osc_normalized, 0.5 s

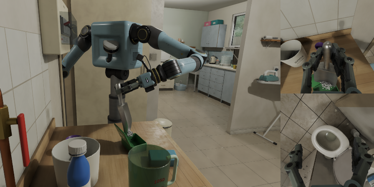R 487 -406 59, 0 0 -100, 0 100 0, 104. L 486 380 230, 56 -72 -40, -82 -56 -14, 19. Camera 1059 819 407, -84 -49 -25, -51 86 4

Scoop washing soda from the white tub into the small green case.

[0.000, 0.001, 0.000, 0.000, 0.000, 0.000, -1.00, -0.055, 0.309, 0.063, -0.438, -0.095, 0.005, 1.00]
